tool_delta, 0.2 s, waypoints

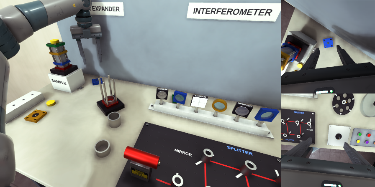R 465 156 52, 0 100 0, 92 0 -39, 128. L -250 263 681, -1 100 5, 94 0 35, 68. Base. Head 23 35. Camera 396, 0 57 82, 100 0 0

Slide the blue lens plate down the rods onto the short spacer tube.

R500500500 L500500558500501500500
